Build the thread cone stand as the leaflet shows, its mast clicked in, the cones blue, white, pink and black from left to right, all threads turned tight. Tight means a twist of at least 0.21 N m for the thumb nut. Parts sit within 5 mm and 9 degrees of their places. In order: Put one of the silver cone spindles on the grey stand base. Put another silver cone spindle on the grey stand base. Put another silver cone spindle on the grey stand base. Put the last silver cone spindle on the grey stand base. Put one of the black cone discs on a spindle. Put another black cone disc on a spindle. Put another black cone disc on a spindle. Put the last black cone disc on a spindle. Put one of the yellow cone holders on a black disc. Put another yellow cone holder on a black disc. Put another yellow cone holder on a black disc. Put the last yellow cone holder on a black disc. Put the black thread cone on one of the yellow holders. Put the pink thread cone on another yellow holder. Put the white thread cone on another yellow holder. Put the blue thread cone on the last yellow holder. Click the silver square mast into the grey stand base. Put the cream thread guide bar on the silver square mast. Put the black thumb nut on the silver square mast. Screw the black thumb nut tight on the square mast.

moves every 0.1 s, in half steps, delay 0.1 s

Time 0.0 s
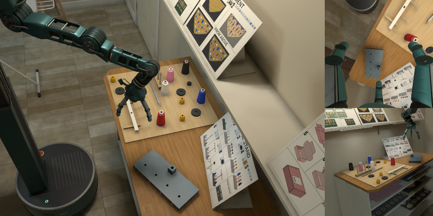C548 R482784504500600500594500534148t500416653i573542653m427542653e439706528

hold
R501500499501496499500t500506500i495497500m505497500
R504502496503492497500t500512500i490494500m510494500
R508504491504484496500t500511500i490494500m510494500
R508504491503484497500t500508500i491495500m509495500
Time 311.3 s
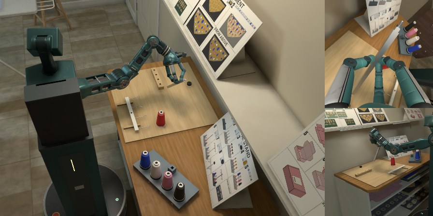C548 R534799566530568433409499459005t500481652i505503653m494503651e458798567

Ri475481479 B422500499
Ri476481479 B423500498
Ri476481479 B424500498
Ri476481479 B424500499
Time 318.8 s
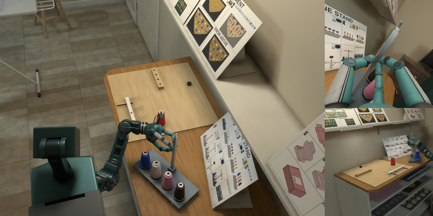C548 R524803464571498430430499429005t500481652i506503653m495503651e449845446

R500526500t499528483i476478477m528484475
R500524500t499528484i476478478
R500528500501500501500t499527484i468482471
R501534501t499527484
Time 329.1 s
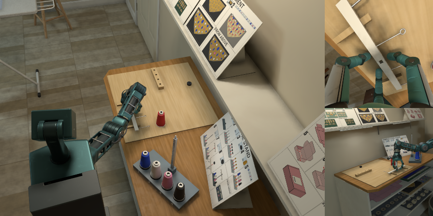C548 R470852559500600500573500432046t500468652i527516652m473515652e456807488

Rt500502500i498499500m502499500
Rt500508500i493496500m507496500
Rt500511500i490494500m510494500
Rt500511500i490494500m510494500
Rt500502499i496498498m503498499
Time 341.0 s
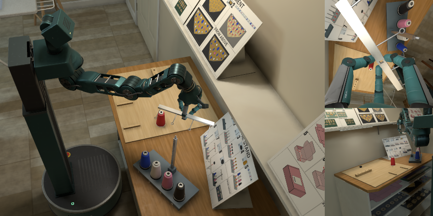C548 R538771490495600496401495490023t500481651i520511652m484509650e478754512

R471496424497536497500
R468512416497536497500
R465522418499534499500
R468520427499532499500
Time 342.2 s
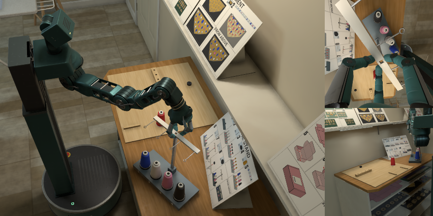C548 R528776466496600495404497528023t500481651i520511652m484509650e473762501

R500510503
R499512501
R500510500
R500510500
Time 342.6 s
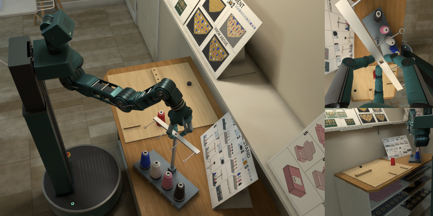C548 R528778466496600495404497528023t500481651i520511652m484509650e473765500

R500512500
R500512500
R500510500
R500510500
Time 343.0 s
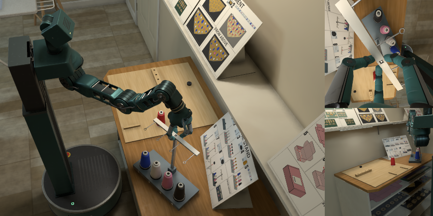C548 R528780466496600495404497528023t500481651i520511652m484509650e474767500

R499512501
R499512501
R500510500
R500506500
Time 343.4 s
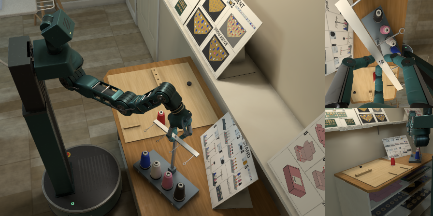C548 R528783466496600495404497528023t500481650i520511652m485509650e474770500

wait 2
Ri488493494
Rt500501499i492495496m503498498
Rt500494501i500500499m496503501
Rt500490502i505503500m491505502
Rt500490502i505503500m490506502
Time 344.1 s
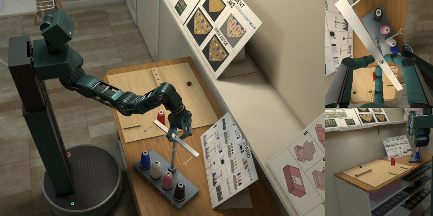C548 R528783466496600495404497528028t500478651i521512652m483510651e474770500

Ri505503501m492505502
R499496501i502501501m497502501
R499478501t500500501i501500500
R499458504499498499500t500501500i499500500
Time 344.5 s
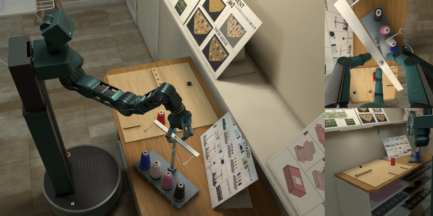C548 R528783466496600495404497528043t500470652i526515653m474515653e474769500

R496438518494488500500t500504499i494497498m505497498
R495432534487478502500t500501500i499499500m501499500
R499442538484470502500
R505464532482466502500
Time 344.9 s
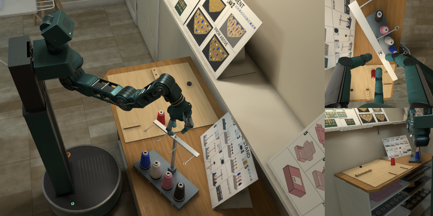C548 R527771470496599489402498517038t500472652i523513652m476514652e475761504

R510490515479466502500
R516508504479468502500
R520516497479468502500
R521514498477468500500
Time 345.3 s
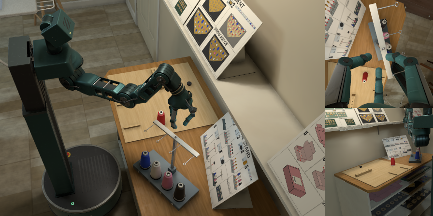C548 R529768473499597475400498496040t500472653i524514652m476514653e477764506

R521514498477468500500
R523514500477470500500
R523512500477470500500
R523512503476468499500
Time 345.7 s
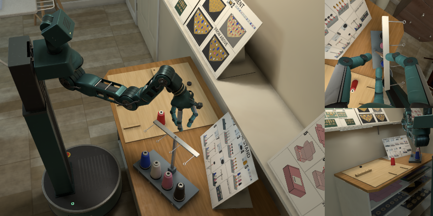C548 R535772472507591459404495472040t500471653i524514652m476514653e479772509

R524510504476468499500
R524510507476470499500
R526508508476470499500
R524508510476470499500
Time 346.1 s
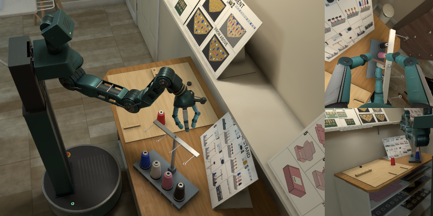C548 R540773472517584448412490454040t500471653i524514652m476514653e480777510

R526506511476470499500
R524506512475470497500
R524504515475470497500
R524504518475470497500
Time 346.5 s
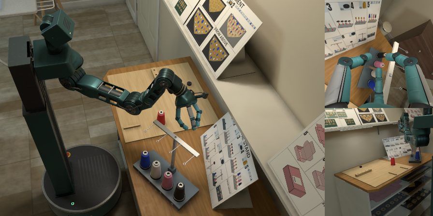C548 R545774474531573439423481439040t500471653i524514652m476514653e481784513

R524502521475470497500
R521504521476472496500
R522502524474472495500
R520502525473472496500
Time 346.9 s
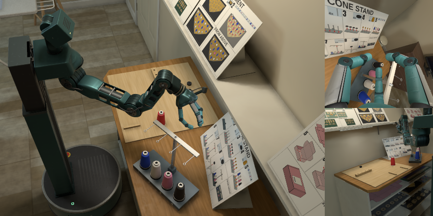C548 R551775479548559435439469427040t500471653i524514652m476514653e481793517

R519500529473472496500
R517500531473472496500
R517500534473472496500
R516500535473472496500
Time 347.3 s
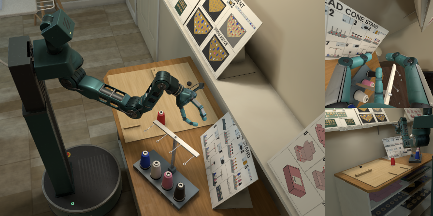C548 R556774485563544436453456424040t500471653i524514652m476514653e480799520

R513498538474472495500
R512498539473472493500
R510500541473474493500
R509500542473474493500
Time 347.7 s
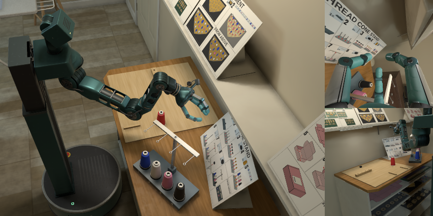C548 R558774492575531442465444425040t500471653i524514652m476514653e480804522

R508500547473472493500
R505498547472472495500
R501498548472474492500
R499500550472474492500
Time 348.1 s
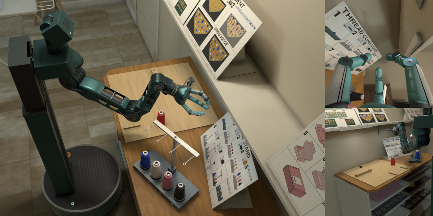C548 R560773502587517453476431432040t500471653i524514652m476514653e478810525

R499500552472474492500
R499498552472474492500
R503500554470476493500
R511498552470476493500
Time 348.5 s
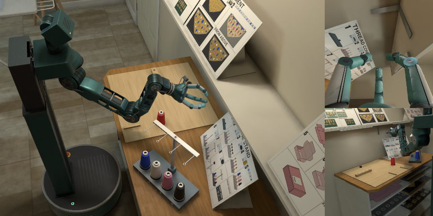C548 R560772514595502470484418445040t500471653i524514652m476514653e476817529

R522496552470476496500
R530496552469476498500
R532496553469476498500
R530500555469478498500
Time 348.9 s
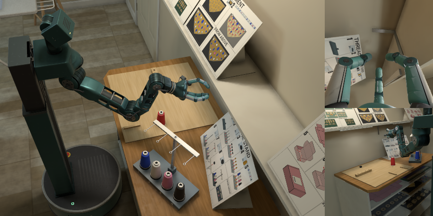C548 R565772524599495485489409460040t500471653i524514652m476514653e476817532

R528500555469478498500
R528502558469476498500
R525504555469476498500
R522506558469476498500
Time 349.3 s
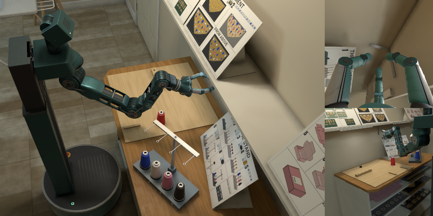C548 R571772536600491504492402480040t500471653i524514652m476514653e478815536

R519508558469476498500
R518510559469476498500
R516512558469478498500
R515514559469478498500
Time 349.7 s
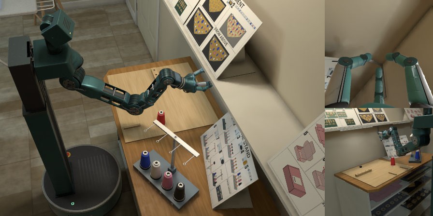C548 R575773549597493523492400501040t500471653i524514652m476514653e479814540

R513516558469476498500
R509518556469476498500
R506520556470476499500
R505520555472476498500
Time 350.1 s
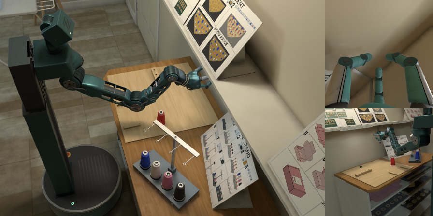C548 R578777562592498540488403522040t500471653i524514652m476514653e481812544

R505522555470474496500
R503524554469476498500
R501524554469476498500
R499526552470476496500
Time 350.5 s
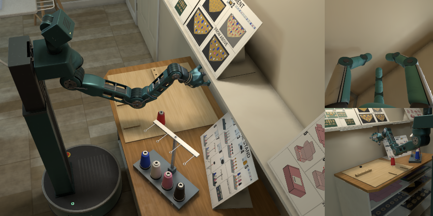C548 R578782573583507555481410540040t500471653i524514652m476514653e482810548

R496528550472474498500
R495528548472474498500
R495528545470476496500
R494532547470476496500
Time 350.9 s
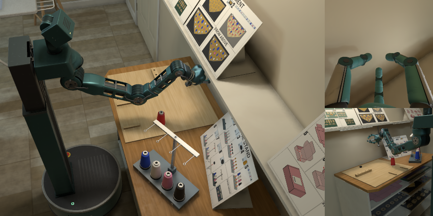C548 R578788584572518567470421553040t500471653i524514652m476514653e482808552

R492532545470474496500
R489532543472474498500
R489532540472474498500
R488532536470474496500
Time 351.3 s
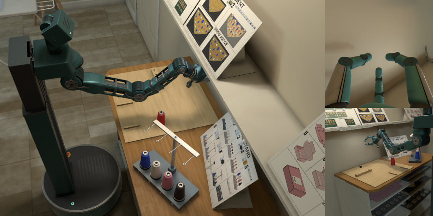C548 R575795594559532574457434562040t500471653i524514652m476514653e482806556

R488532536470474496500
R486532534472474498500
R485534533472474498500
R485534530472474498500
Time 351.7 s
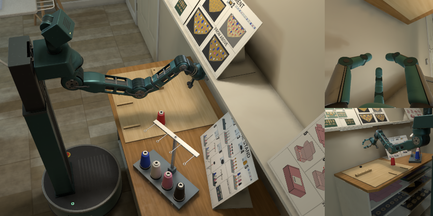C548 R573802602546546576444449565040t500471653i524514652m476514653e483804560

R485532527470474496500
R483532526472474495500
R485534524473474496500
R485532521475476497500
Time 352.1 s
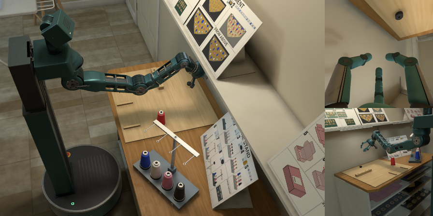C548 R568811608531563572429466561040t500471653i524514652m476514653e482802566

R490518513483484497500
hold
hold
hold
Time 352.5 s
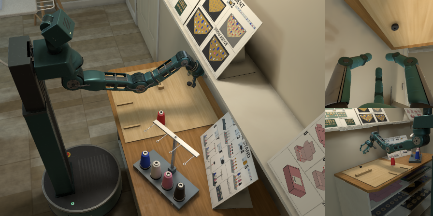C548 R567814610525569568422473557040t500471653i524514652m476514653e482801567

hold
R493512507489490500500
R486524514477478497500
R485530519473472496500
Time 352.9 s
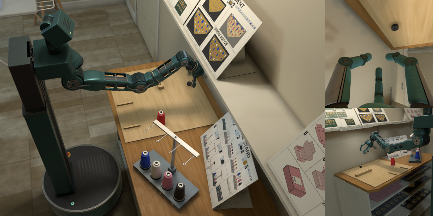C548 R566815610524571566421474556040t500471653i524514652m476514653e482801568

R485530516473472496500
R485528513472472498500
R483528512472472498500
R485526510473472496500
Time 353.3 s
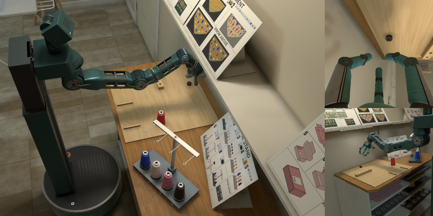C548 R562822614512584553409487541040t500471653i524514652m476514653e482798573

R486524509473472496500
R487522507473472496500
R489522506473472496500
R489522506473472496500
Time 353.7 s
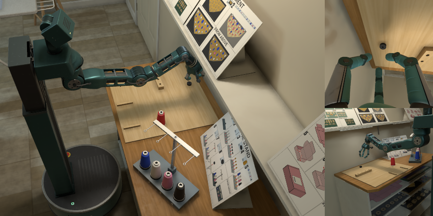C548 R559827615506592539403495525040t500471653i524514652m476514653e481797576

R489520506473472496500
R489518503474472495500
R490516504476474496500
R493514502480480497500
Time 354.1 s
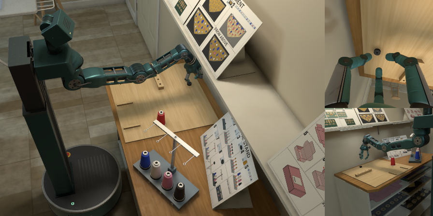C548 R557832615502598520400502503040t500471653i524514652m476514653e480795580

R496508501486486497500
R497504500493492499500
hold
R500500500
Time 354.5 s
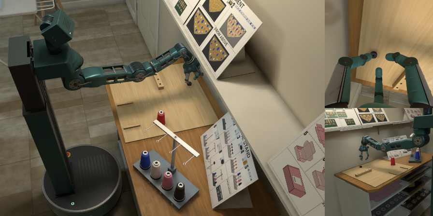C548 R556834615502599511400503493040t500471653i524514652m476514653e479795582

hold
B501500500
B509500500
B521500500
B528500500
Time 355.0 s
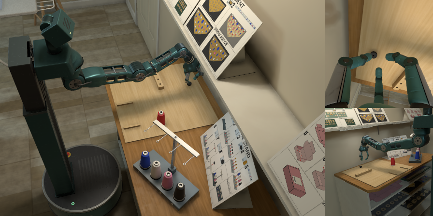C548 R556833615502599511400503493040t500471653i524514652m476514653e480795582

B524500500
hold
hold
hold
